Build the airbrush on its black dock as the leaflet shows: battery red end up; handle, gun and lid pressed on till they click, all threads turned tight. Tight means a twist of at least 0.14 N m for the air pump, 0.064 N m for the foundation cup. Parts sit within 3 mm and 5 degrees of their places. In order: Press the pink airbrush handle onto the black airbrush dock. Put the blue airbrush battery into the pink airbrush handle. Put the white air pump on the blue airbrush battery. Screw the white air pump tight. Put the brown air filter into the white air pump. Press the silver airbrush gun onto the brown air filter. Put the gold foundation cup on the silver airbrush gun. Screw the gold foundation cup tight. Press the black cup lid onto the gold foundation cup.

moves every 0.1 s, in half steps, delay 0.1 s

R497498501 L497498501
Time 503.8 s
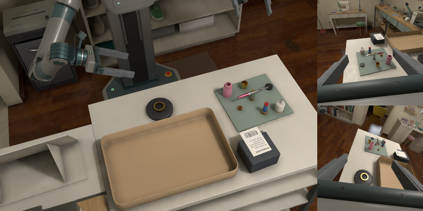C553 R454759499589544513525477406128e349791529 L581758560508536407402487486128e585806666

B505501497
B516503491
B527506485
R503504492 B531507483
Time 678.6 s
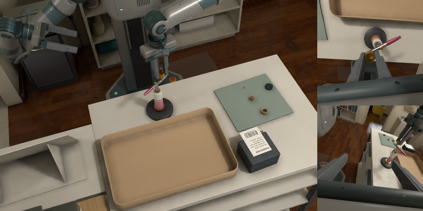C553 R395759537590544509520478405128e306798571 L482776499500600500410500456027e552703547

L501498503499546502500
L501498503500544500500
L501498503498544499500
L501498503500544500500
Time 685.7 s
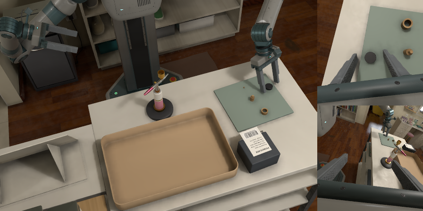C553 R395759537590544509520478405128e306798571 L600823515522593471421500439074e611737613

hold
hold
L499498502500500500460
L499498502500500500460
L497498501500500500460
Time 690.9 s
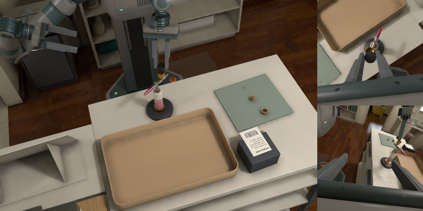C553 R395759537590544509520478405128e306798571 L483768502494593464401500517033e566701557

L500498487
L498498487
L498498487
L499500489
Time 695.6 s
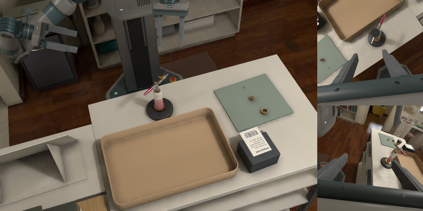C553 R395759537590544509520478405128e306798571 L494755520494593463401500517070e578695572

hold
L506500513
hold
hold
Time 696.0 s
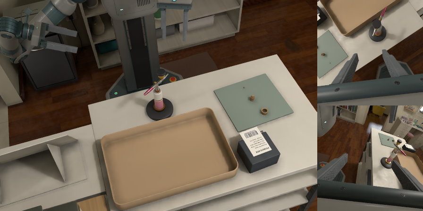C553 R395759537590544509520478405128e306798571 L497754526494593464401500517070e582695576

hold
hold
hold
L503496503
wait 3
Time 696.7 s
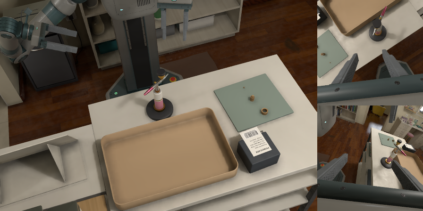C553 R395759537590544509520478405128e306798571 L497754526494593464401500517070e582695576

hold
hold
hold
hold
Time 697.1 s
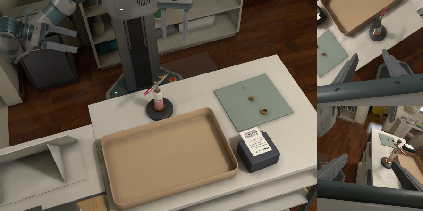C553 R395759537590544509520478405128e306798571 L497754526494593464401500517070e582695576

hold
hold
hold
hold
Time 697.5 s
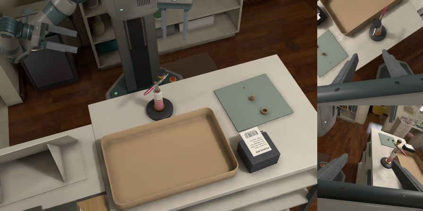C553 R395759537590544509520478405128e306798571 L497754526494593464401500517070e582695576

done
